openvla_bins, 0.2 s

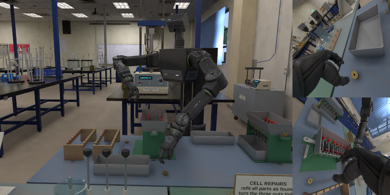R -89 13 1518, -13 99 1, 76 11 -64, 39, tips 13 13 104, 20 65 105, 6 65 105, -8 34 56, -18 33 50. L 95 297 1107, 0 99 17, 73 -11 67, 39, tips 12 -14 104, 20 -65 105, 5 -65 105, -8 -34 55, -18 -33 50. Base. Camera 562, 1 -99 -17

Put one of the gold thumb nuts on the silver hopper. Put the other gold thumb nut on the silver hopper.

124 153 130 128 138 130 125 128 128 128 128 128 128 128 128 128 128 128 128 128 128 128 127 137 132 128 128 128 124 128 128 128 128 128 128 128 128 128 128 128 128 128 128 128 128 128 128
